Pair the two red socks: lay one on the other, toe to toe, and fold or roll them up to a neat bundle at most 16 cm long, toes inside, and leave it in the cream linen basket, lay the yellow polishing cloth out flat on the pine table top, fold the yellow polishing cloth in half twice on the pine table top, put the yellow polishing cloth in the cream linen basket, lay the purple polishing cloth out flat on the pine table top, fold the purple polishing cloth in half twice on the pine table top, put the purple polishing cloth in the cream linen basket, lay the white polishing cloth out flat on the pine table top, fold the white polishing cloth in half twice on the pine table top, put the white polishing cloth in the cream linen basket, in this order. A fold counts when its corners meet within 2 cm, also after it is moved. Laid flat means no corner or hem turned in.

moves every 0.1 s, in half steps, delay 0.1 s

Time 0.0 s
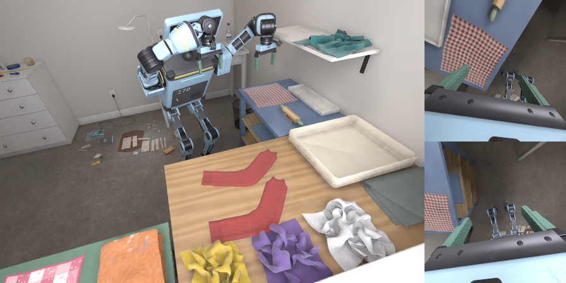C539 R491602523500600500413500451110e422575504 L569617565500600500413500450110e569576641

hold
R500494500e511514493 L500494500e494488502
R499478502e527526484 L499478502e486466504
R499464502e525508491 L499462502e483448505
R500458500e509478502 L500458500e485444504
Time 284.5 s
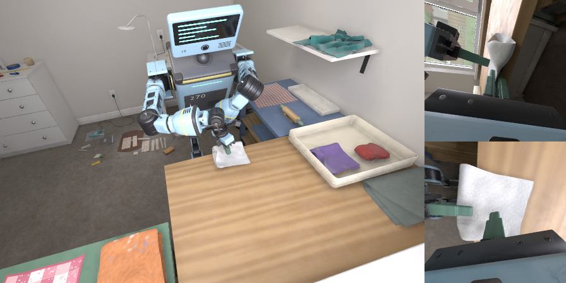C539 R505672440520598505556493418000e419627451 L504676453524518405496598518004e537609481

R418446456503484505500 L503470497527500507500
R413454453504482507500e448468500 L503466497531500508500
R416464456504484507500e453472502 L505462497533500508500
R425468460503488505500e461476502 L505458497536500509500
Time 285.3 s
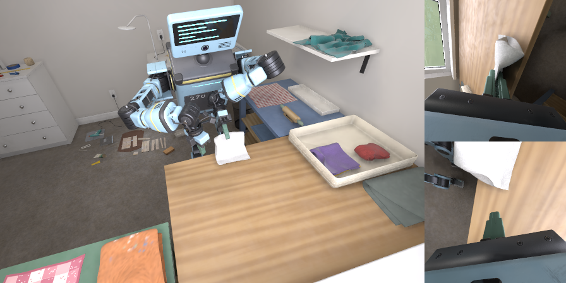C539 R477657426512599511566500425000e401617451 L507659452519562424485578560004e561587489

R482496495499510502500 L513448494538500509500
R482496495499510502500 L513448494536500509500
R482496495500510500500 L515446494536498511500
R484496494500510500500 L520444490536498511500e539502521
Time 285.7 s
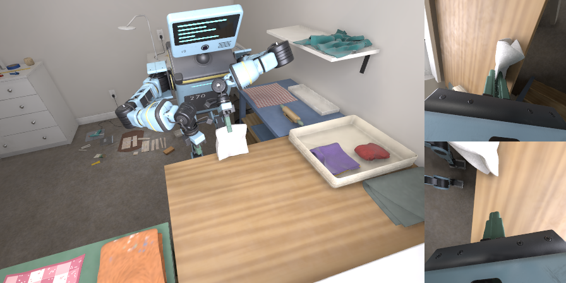C539 R472656425512599509560500420000e397616452 L510645450513584447479555581004e574578498

R486498495499508502500 L542446480533500508500e546518519
R489498497499506502500 L568452469526500505500e549520522
R493498498 L587462460516500504500e549512528
L594470456506500500500
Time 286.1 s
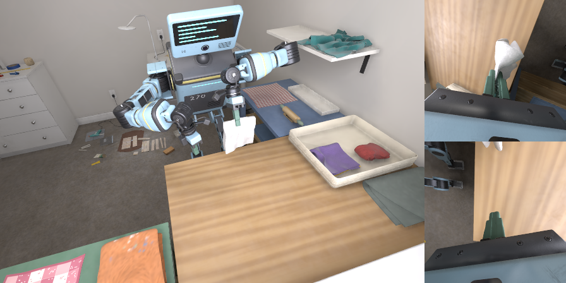C539 R470655424511599508556500417000e396616453 L520636445509592463477538590004e582581501

L597476453504500499500
L595478454
L595478454
L597476453500500500500
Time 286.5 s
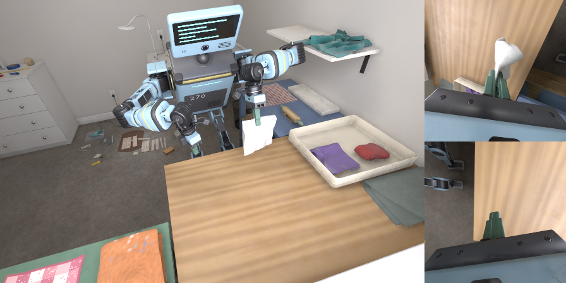C539 R469655424511599508556500417000e395616453 L541630435508593466477535591004e590584507

L596476455502500499500e514502513
L592476457
L577480463
L557488472
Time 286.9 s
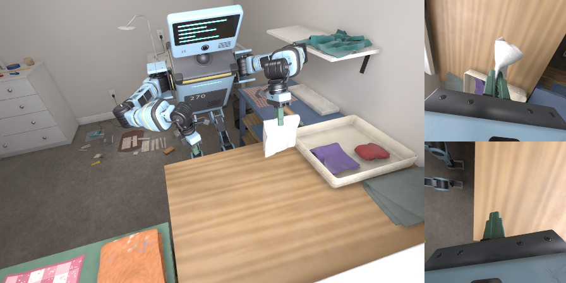C539 R469655424511599508556500417000e395616453 L561625425508594466477535591004e594585510

L531492485500500500500
hold
hold
hold
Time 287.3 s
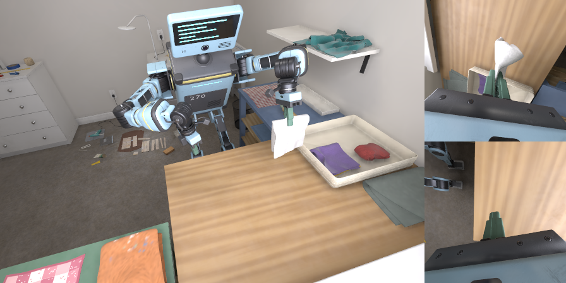C539 R469655424511599508556500417000e395616453 L567624422508594466477535591004e594586509

hold
hold
L500500500502500499500
B505497500
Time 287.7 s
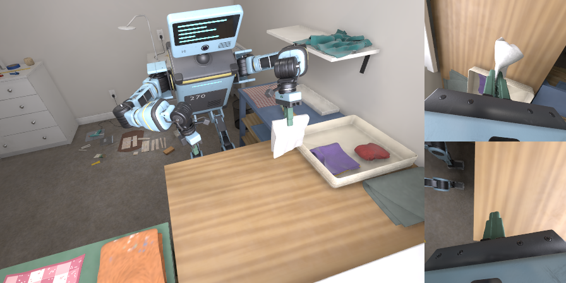C539 R469655424511599508556500417000e395616453 L567624422508594466477535591004e594586509

B514491500
B525484499
B535478499
B543473499
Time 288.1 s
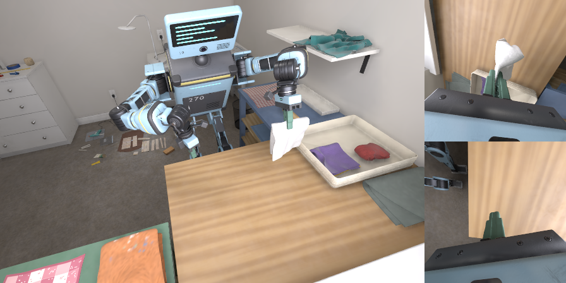C539 R467655416511599508556500417000e393616446 L564624414508594467477534591004e592586503

B549469499
B553467499
B553467499
B551468499
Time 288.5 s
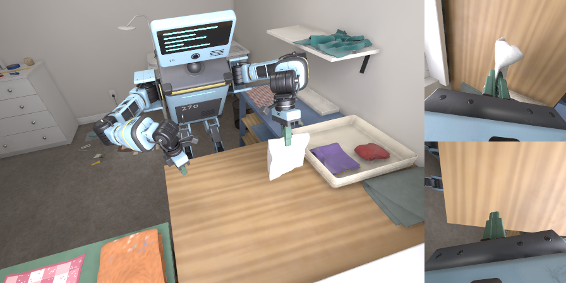C539 R458655391511599508556500417000e385616424 L556624389508594467478534591004e584586479

B546470499
B539475500
B531481500
B520487500
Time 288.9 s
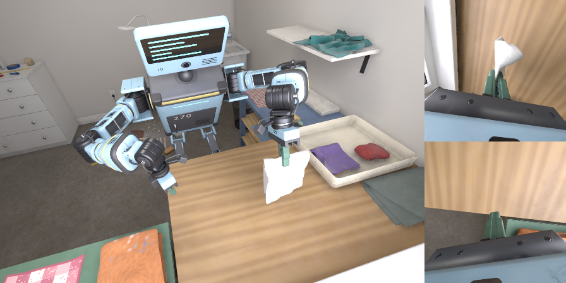C539 R451656369511599508556500417000e377616401 L548624367508594467478534591004e577586456

B509494499
hold
hold
hold
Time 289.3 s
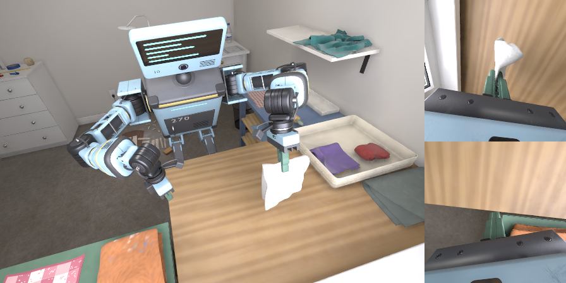C539 R449655366511599508556500417000e375616395 L547624364508594467478534591004e574586450

hold
hold
hold
L500500500
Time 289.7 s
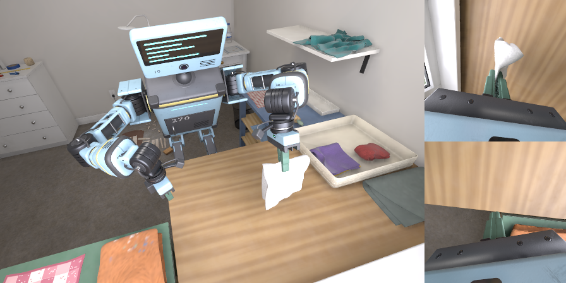C539 R449655366511599508556500417000e375616395 L547624363508594467478534591004e575586450

hold
hold
hold
hold
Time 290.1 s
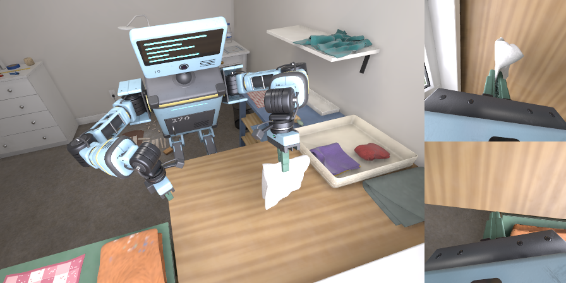C539 R449655366511599508556500417000e375616395 L547624363508594467478534591004e574586450

hold
hold
hold
hold
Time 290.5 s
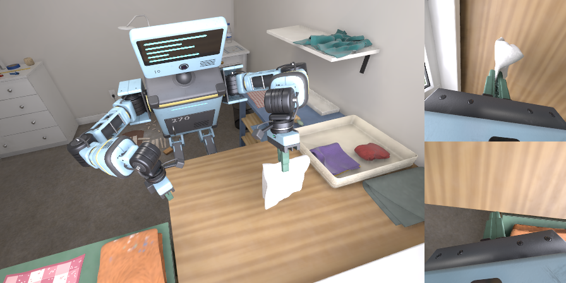C539 R449655366511599508556500417000e375616395 L547624363508594467478534591004e574586450

hold
hold
hold
hold
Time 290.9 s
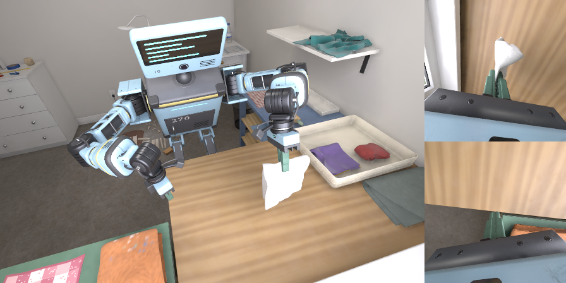C539 R449655366511599508556500417000e375616395 L547624363508594467478534591004e574586450

hold
hold
hold
hold
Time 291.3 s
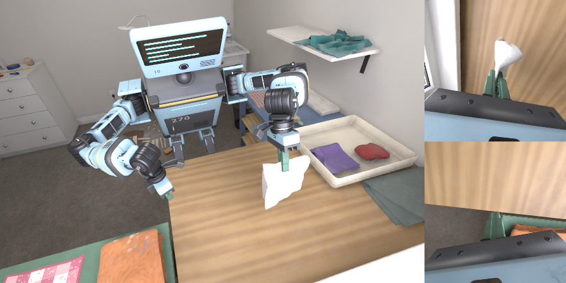C539 R449655366511599508556500417000e375616395 L547624363508594467478534591004e574586450

hold
hold
hold
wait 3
L504500501
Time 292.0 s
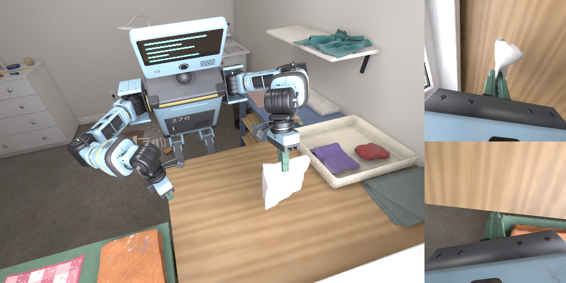C539 R449655366511599508556500417000e375616395 L547624363508594467478534591004e574586450

L528500503
L557500505498500501500
L584498511
L601498512498500499500e535510538
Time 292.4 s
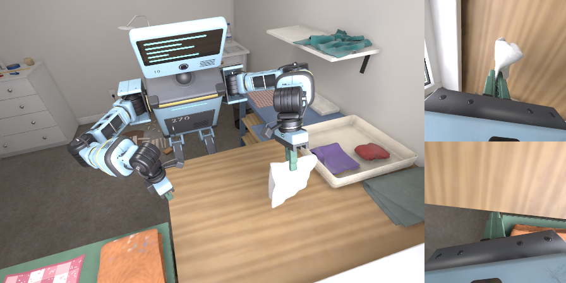C539 R449655366511599508556500417000e375616395 L555624364508594466478535591004e577587452

L609498512495500497500e535512538
L611498511e530514535
L611500511498500499500e524514529
L611498511496498499500e521512523
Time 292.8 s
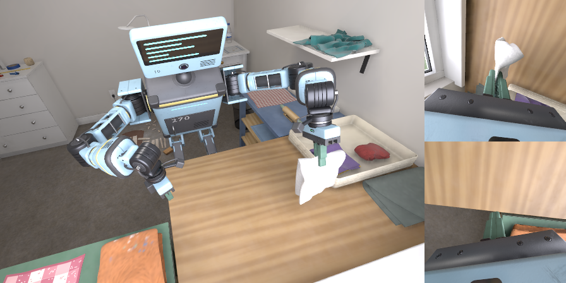C539 R449655366511599508556500417000e375616395 L579624366509593464478537590004e584590460

L609498514e517510524
L609500518498500499500e513508519
L606500523
L607502529
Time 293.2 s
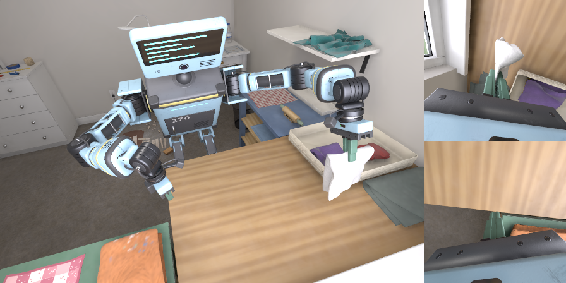C539 R449655366511599508556500417000e375616395 L602623370509592461478540589004e588593464

L604504534502500499500
L602510539504498501500
L591522538
L573536532502500499500
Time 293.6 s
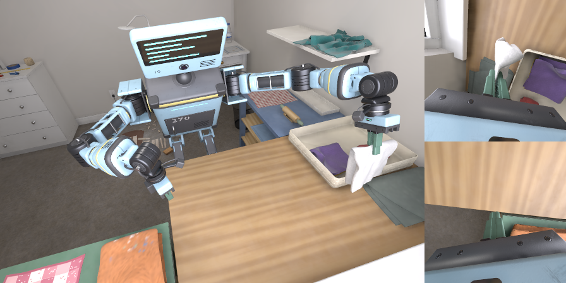C539 R449655366511599508556500417000e375616395 L625625377509592463477538590004e590595465

L539558529e520522528
L508570531498500499500e536526563
L491566544493500498500e545532589
L484554556489500499500
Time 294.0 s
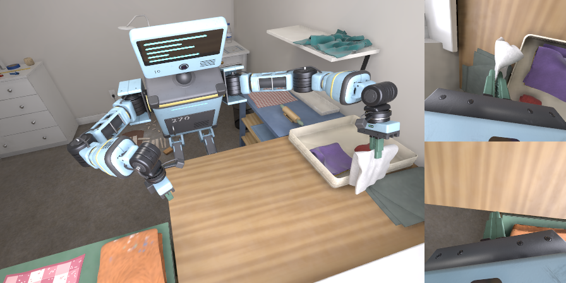C539 R449656366511599508556500417000e375616395 L631639385510592461478540589004e597602477

L482546565485500498500
L480546572482502496500
L477548577480502495500
L477544575478502496500
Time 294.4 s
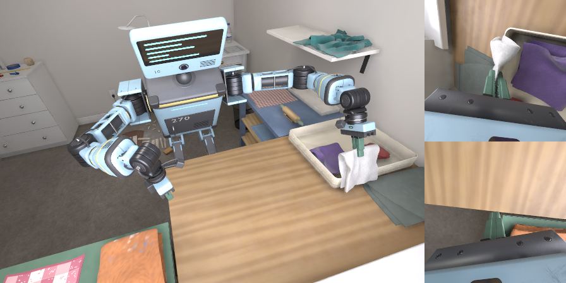C539 R449655366511599508556500417000e375616395 L628648398513586451479550584004e602608496

L478536572481500497500
L479526570485500498500
L481524567489502499500
L482528563
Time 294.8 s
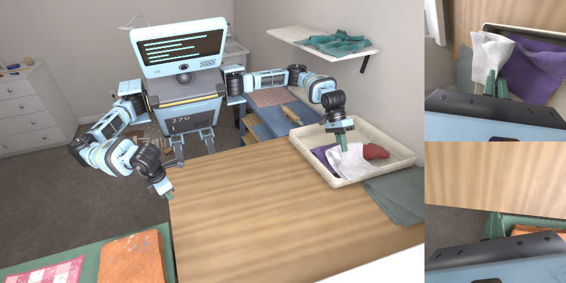C539 R449655366511599508556500417000e375616395 L624655414515579440481562576004e602615520

L485536558502500501500
L487542551509500502500
Re502500499 L490544546513500503500e490510525
L490540540516500504500
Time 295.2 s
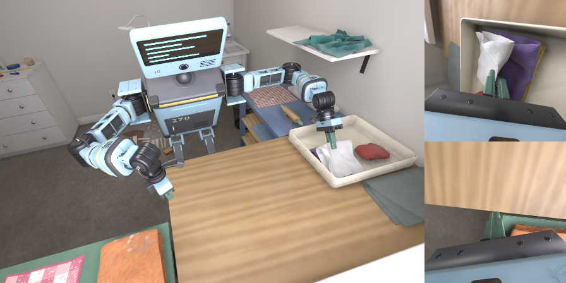C539 R449655366511599508556500417000e375616395 L621663426515580442481560578004e598617533

L492530531514500505500
L495516518
hold
hold
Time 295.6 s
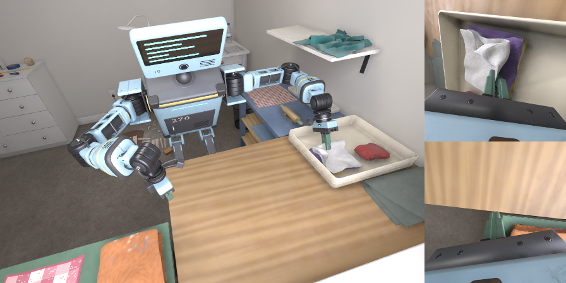C539 R449655366511599508556500417000e375616395 L620669432513585448479553582004e597618536

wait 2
L500502500500500500510
L501502502500500500520
L499502504
L498498507502500499507
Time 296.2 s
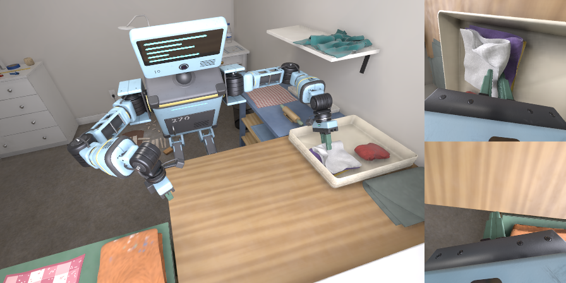C539 R449655366511599508556500417000e375616395 L620669432513585448479553582024e597618536

L495482518506500500500
R500500500500500500513 L494466522513500503506
L498454494520500505500
R500500500500500500529 L503452456522500506506
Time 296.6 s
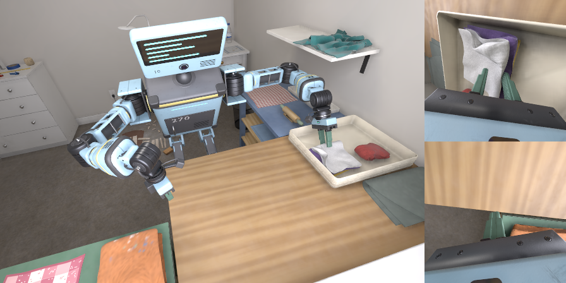C539 R449655366511599508556500417000e375616395 L619665435512587452479549585033e597618537

L506454422522500506500
R499500498500500500511 L508460409522500504503
R500500500 L507468419518500504500
L507478440513500503500
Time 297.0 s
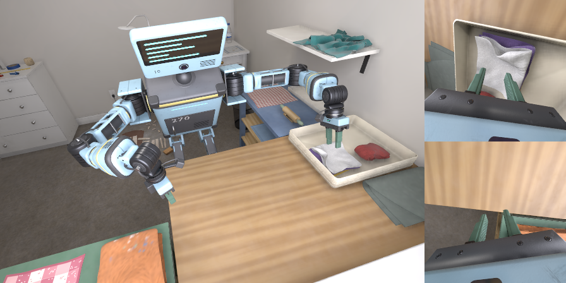C539 R449655366511599508556500417038e375616395 L620655421508594468477533592042e602613514

L504488468
L501496489
hold
hold
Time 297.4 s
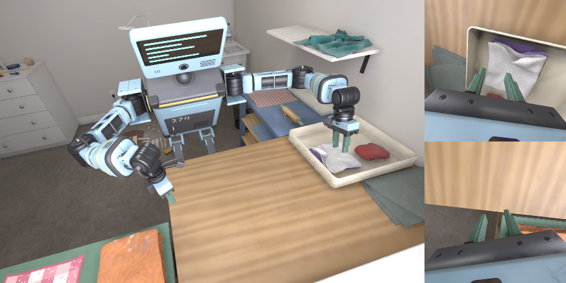C539 R449655366511599508556500417038e375616395 L620652413507596473477528593042e603611503

L500500500
hold
L489498497502498501503
Re500500500 L468496490503496505500e499488488
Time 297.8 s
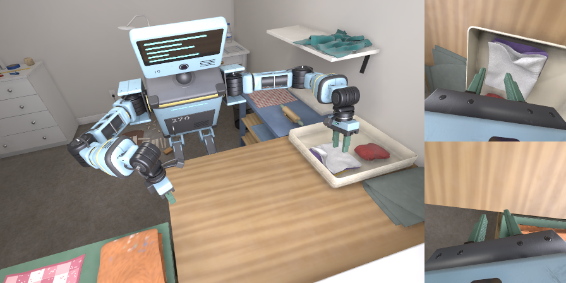C539 R449655366511599508556500417038e375616395 L620652413507596473477528593042e603611503

L443494482506496509500
L421492478509494510503
L408492473509492512506
L405492472510492514500
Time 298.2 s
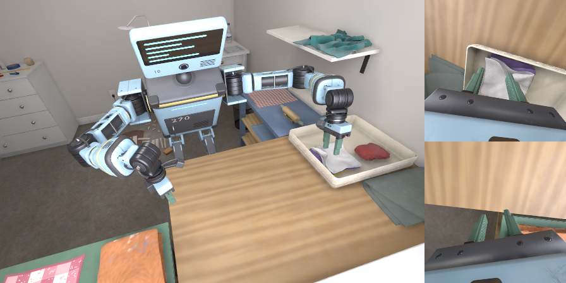C539 R449655366511599508556500417038e375616395 L607651409502598479471521594051e602609498

L405490472512492515504
L405490472512492515500e487484445
L407490471510492514503e486480450
L407490471510494514500
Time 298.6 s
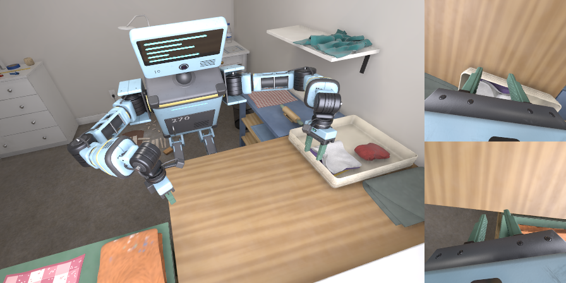C539 R449655366511599508556500417038e375616395 L586649403492599487464509593058e600606487

L417492477509494512500
L435494480506494509500
L460496488504496507500
L484498496
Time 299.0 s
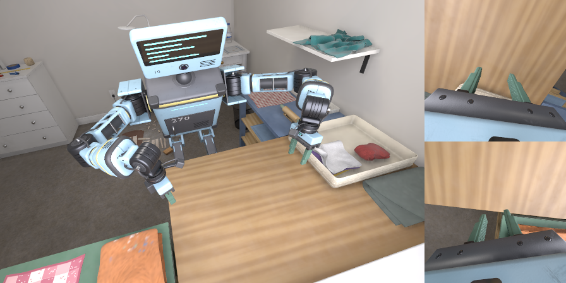C539 R449655366511599508556500417038e375616395 L570647398485599492459501591058e597604477

L498500499501500502503
hold
hold
hold
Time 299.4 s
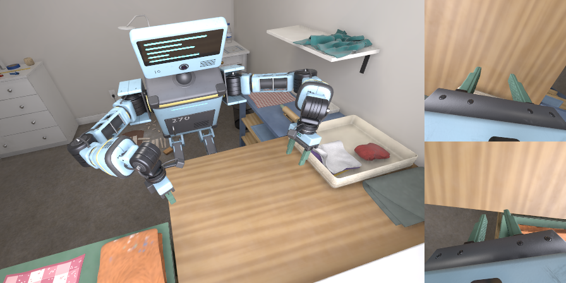C539 R449655366511599508556500417038e375616395 L569647398484598493459500591061e597604476

hold
hold
hold
hold
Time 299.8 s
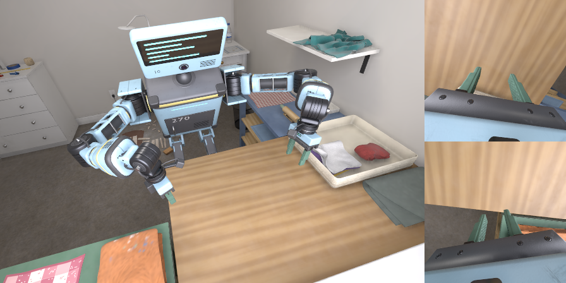C539 R449655366511599508556500417038e375616395 L569647398484598493459500591061e597604476

hold
hold
hold
hold
